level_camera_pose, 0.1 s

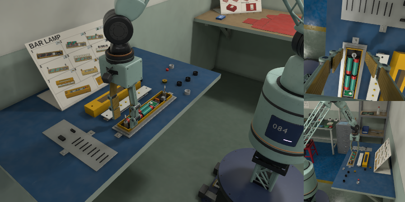R -100 565 697, 0 100 0, -80 0 60, 74. Base. Camera 1408, 0 58 82, 100 0 0
R475641424500600500420500560074 B500500500

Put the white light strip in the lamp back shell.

R474633427500600500420500560074
